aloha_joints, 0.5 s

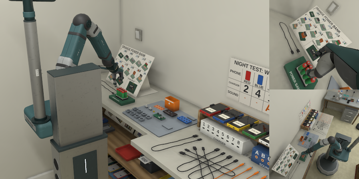R joints 64 25 120 -9 1, 317 -483 121, 5 -9 -99, 42 -90 11, 31, tips 15 15 124, 16 78 125, 6 44 74. Torso joints 665. Base. Camera -1544 621 960, 77 -51 -38, -55 -83 0
[1.115, 0.445, 2.098, -0.155, 0.020, 0.32, 0.015, 0.015, 0.124, 0.016, 0.078, 0.125, 0.006, 0.044, 0.074, 0.665, 0.000, 0.000, 0.000]

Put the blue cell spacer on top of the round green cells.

[1.114, 0.445, 2.098, -0.155, 0.021, 0.32, 0.015, 0.015, 0.124, 0.016, 0.077, 0.125, 0.006, 0.044, 0.074, 0.665, -0.109, 0.000, -0.001]
